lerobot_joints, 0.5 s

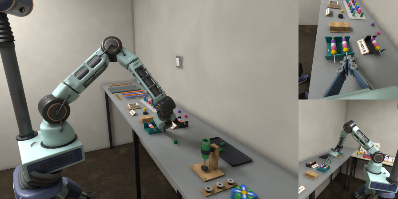R joints -1 47 -44 109 85 76 7, 540 -99 37, 42 56 -71, 91 -24 34, 1. Torso joints 320. Base. Camera -106 -868 516, 56 77 -30, 80 -59 -3
{"j1.pos": -1.1, "j2.pos": 47.4, "j3.pos": -44.4, "j4.pos": 108.9, "j5.pos": 84.5, "j6.pos": 76.1, "j7.pos": 7.4, "grip.pos": 1, "t1.pos": 320.4, "forward.pos": 0.0, "left.pos": 0.0, "turn_left.pos": 0.0}

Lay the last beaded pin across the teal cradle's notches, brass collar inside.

{"j1.pos": -0.7, "j2.pos": 48.1, "j3.pos": -43.8, "j4.pos": 108.8, "j5.pos": 85.1, "j6.pos": 75.9, "j7.pos": 6.7, "grip.pos": 0, "t1.pos": 320.4, "forward.pos": 0.1, "left.pos": 0.2, "turn_left.pos": 0.0}
